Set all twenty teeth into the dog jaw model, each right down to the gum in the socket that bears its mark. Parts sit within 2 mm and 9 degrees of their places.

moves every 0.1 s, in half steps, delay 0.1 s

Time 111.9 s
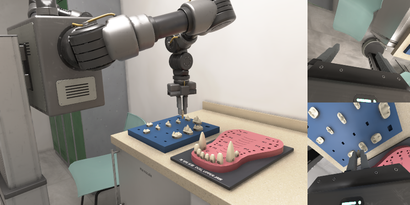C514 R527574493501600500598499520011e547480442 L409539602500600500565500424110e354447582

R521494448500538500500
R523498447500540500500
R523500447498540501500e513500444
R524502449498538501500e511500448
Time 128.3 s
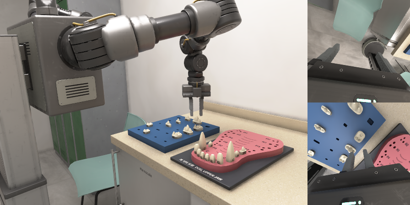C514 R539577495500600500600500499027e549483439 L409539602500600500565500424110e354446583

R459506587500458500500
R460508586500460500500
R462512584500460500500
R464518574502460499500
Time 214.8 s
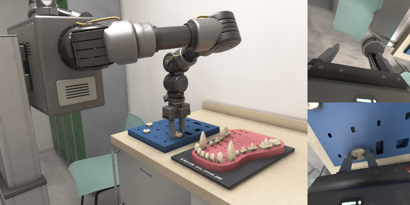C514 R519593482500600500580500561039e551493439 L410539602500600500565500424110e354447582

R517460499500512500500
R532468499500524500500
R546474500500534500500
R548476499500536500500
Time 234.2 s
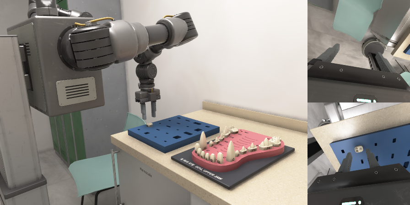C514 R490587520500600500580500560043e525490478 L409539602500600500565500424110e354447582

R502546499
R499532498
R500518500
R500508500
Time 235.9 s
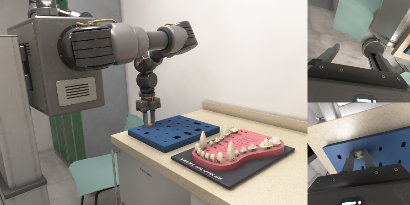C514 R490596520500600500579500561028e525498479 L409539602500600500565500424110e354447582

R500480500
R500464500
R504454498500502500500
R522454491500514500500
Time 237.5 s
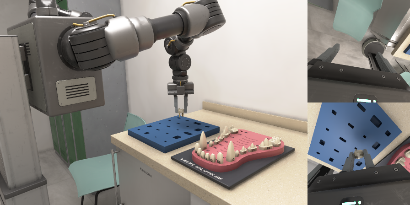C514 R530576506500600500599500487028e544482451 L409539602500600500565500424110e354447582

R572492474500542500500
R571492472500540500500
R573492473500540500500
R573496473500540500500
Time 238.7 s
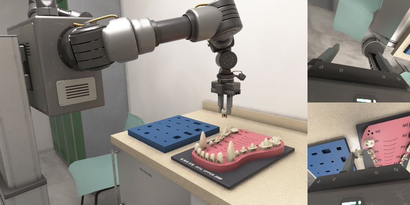C514 R572576490499600500557500418028e550487437 L409539602500600500565500424110e354447582

R564530477501540497500
R551538481500538500500
R536542487500532500500
R517536495500518500500
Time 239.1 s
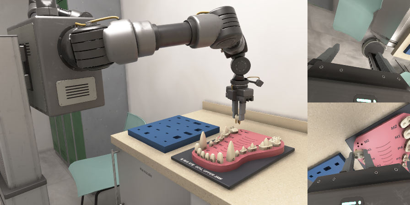C514 R583582486500600500533500406028e551493437 L409539602500600500565500424110e354447582

R507524497
R502510499499502498500
hold
hold
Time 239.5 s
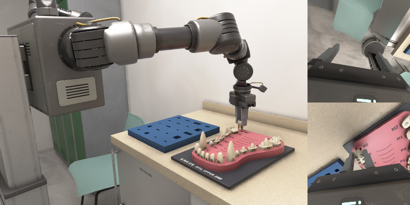C514 R585586486500600500528500404028e551497439 L409539602500600500565500424110e354447582

hold
R498502501
R498506501
R497514499
R499520498
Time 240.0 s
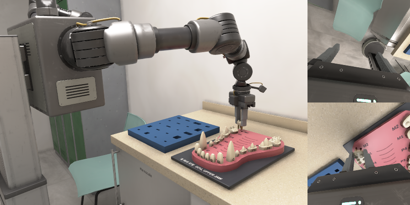C514 R585587486500600500528500404028e551497439 L409539602500600500565500424110e354447582

R500522500
R501522502
R500522500
R500518500
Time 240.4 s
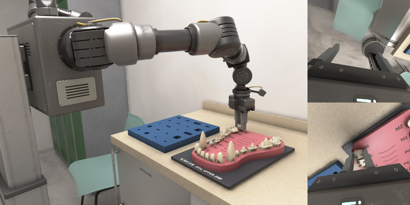C514 R585591486501600500528500404028e551500439 L409539602500600500565500424110e354447582

R500510500
hold
hold
R498500501501500502510
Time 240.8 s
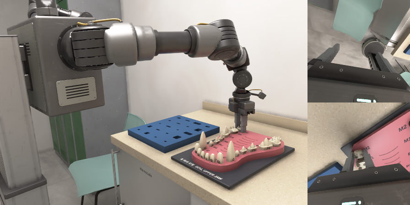C514 R585594486501600500528500404028e551502440 L409539602500600500565500424110e354447582

hold
hold
hold
hold
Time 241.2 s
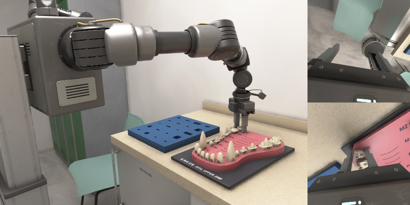C514 R585594486500600500528500404038e551502440 L409539602500600500565500424110e354447582

hold
R501490497
R501476497
R500458500
R498444501500500500540
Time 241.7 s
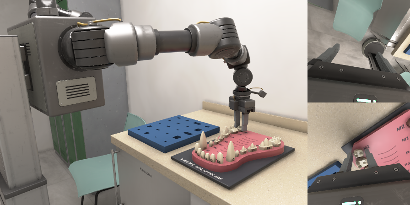C514 R585589486500600500528500404038e551499439 L410539602500600500565500424110e354447582

R497428497500500500540
R496414491500500500540e500434478
R491408478500500500540e499420466
R483408464500500500540e499420451
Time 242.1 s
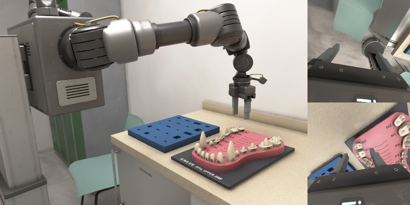C514 R584576485500600501528501404071e551491436 L409539602500600500565500424110e354447582

R473414451500500500531e498424438
R470424443e496434430
R471442447
R476458454e494464446
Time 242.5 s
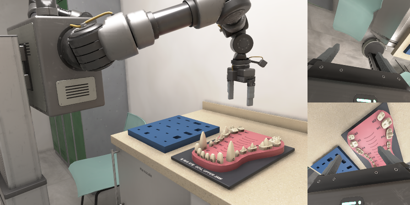C514 R579559475501600501528501404110e551476424 L409539602500600500565500424110e354447582

R484472468e492468466
R491482480
hold
R497498499
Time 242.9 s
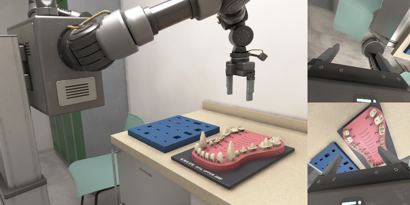C514 R576554469500600501528501404110e550469415 L409539602500600500565500424110e354447582

hold
R500500500
hold
hold
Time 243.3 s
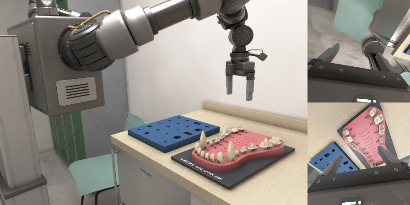C514 R576554469500600501528501404110e550469415 L409539602500600500565500424110e354447582

hold
hold
hold
hold
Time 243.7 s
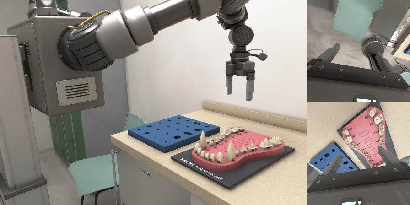C514 R576554469500600501528501404110e550469415 L409539602500600500565500424110e354447582

done
